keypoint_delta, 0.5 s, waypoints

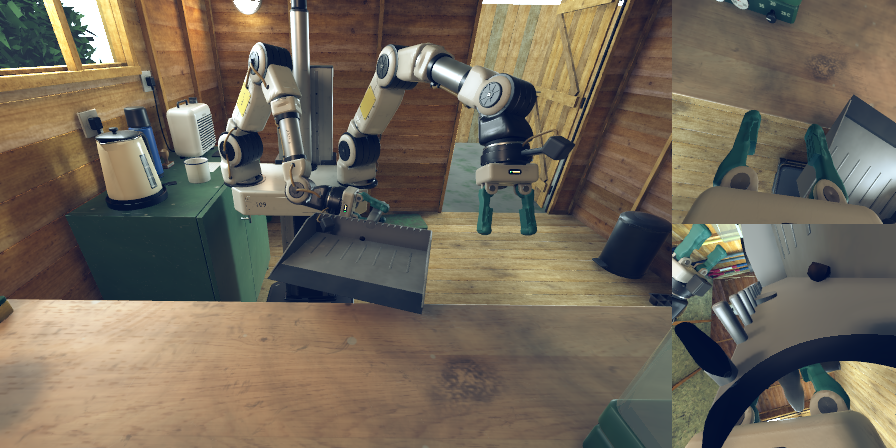R 104 318 619, 94 15 -31, -16 99 -3, 15. L 260 229 412, 0 86 -52, -100 0 1, 50. Camera 1254, 1 49 87, 100 -1 0

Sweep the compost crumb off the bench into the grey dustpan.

R491494426450515417456485421 L500500500499500500499500500
